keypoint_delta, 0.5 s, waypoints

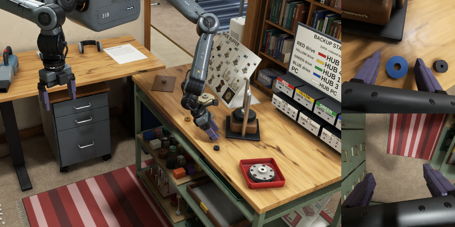R -353 705 1162, 0 100 0, 67 0 74, 94. L 241 1072 1515, 61 79 -8, -13 0 -99, 66. Base. Camera 1099, 2 54 84, 100 -3 0

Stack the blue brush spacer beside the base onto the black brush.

R500500500 L500508500505500545493500455 B500500500
